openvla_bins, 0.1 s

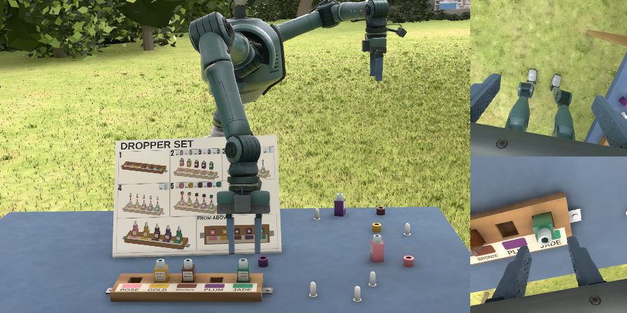R 20 194 1298, 2 100 0, 99 -2 -10, 44. L 459 -267 1978, 4 97 25, -8 26 -96, 110. Base. Camera 612, -4 -97 -25

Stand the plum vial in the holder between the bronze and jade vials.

139 122 139 131 130 128 102 128 128 128 128 128 128 255 128 128 128
